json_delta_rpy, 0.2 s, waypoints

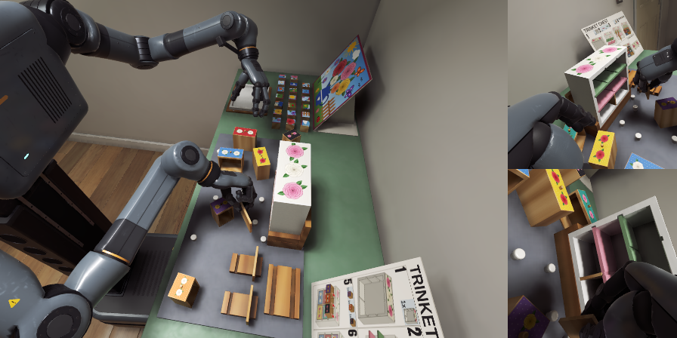R 508 -2 125, 24 -38 -89, 86 51 2, 0, tips 17 39 123, 24 55 125, 6 55 125, -14 43 56. L 501 304 239, -27 -32 -91, -75 66 0, 96, tips 17 11 122, 28 -100 125, 6 -106 125, -13 -40 67. Base. Camera 547 -357 719, -1 64 -77, 100 4 2

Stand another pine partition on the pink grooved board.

{"right": {"position": {"x": 1.3, "y": 35.0, "z": 13.3}, "rotation": {"roll": -0.1, "pitch": -0.6, "yaw": 13.2}, "thumb": {"thumb_x": 4.5, "thumb_y": 26.1, "thumb_z": -12.1}, "index": {"index_x": -1.0, "index_y": -15.9, "index_z": -7.0}, "middle": {"middle_x": 0.0, "middle_y": -14.4, "middle_z": -7.9}, "ring": {"ring_x": 0.2, "ring_y": -0.4, "ring_z": 0.3}}, "left": {"position": {"x": 0.2, "y": 0.0, "z": 0.1}, "thumb": {"thumb_x": 0.2, "thumb_y": -0.3, "thumb_z": -0.3}, "index": {"index_x": 0.5, "index_y": -4.1, "index_z": -1.6}, "middle": {"middle_x": 0.0, "middle_y": -0.2, "middle_z": 0.0}, "ring": {"ring_x": 0.0, "ring_y": 0.0, "ring_z": 0.3}}}
